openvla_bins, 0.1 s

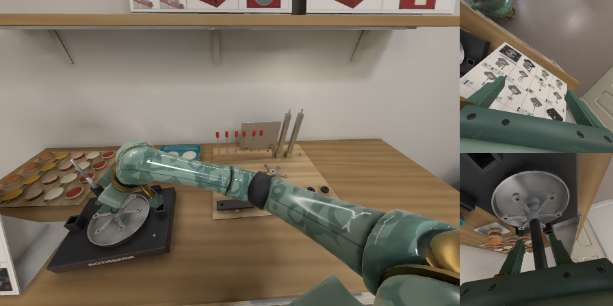R -327 130 427, -67 53 51, -9 63 -77, 45. L -708 111 156, 0 78 62, -92 24 -31, 110. Base. Head -23 39. Camera 1430, 0 -78 -63

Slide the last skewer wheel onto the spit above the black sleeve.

142 123 128 128 130 130 104 128 128 128 128 128 128 255 128 128 128 128 128
